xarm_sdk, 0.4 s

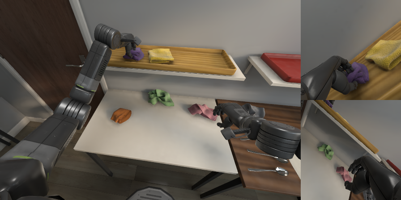R 411 -232 280, 33 6 -94, 93 16 34, 30, tips 15 24 124, 21 69 125, 4 69 125, -13 70 121, -27 71 110. L 690 197 418, 42 -3 -91, -90 9 -42, 32, tips 15 -23 124, 21 -70 125, 4 -71 125, -12 -71 122, -27 -72 110. Base. Head 8 46. Camera 72 10 707, 69 10 -72, 14 -99 0
right.set_servo_cartesian([411.4, -232.4, 280.2, 160.2, -0.1, 100.0])
right.set_gripper_position(270)
right.move_thumb(14.8, 23.9, 124.2)
right.move_index(20.9, 69.2, 125.1)
right.move_middle(4.1, 69.5, 125.4)
right.move_ring(-12.7, 70.2, 121.4)
right.move_little(-27.4, 71.5, 109.6)
left.set_servo_cartesian([689.6, 197.1, 417.9, -155.0, 0.3, -95.3])
left.set_gripper_position(286)
left.move_thumb(15.1, -23.0, 124.3)
left.move_index(21.0, -70.2, 125.0)
left.move_middle(4.2, -70.5, 125.4)
left.move_ring(-12.3, -70.9, 121.5)
left.move_little(-27.4, -72.2, 109.6)
base.move(0.0, 0.0, 0.0)
head.move(8.1, 45.9)

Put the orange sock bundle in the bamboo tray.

right.set_servo_cartesian([411.2, -232.4, 280.2, 160.2, 0.0, 100.0])
right.set_gripper_position(273)
right.move_thumb(14.8, 24.0, 124.2)
right.move_ring(-12.9, 70.3, 122.1)
right.move_little(-27.3, 71.5, 109.6)
left.set_servo_cartesian([666.5, 197.3, 428.9, -160.5, 0.3, -95.3])
left.set_gripper_position(283)
left.move_thumb(15.1, -23.3, 124.3)
left.move_index(21.1, -70.7, 125.0)
left.move_middle(4.2, -70.9, 125.5)
left.move_ring(-12.8, -71.3, 121.2)
left.move_little(-27.3, -72.4, 109.6)
base.move(-0.1, 0.0, 0.0)
head.move(8.2, 46.0)
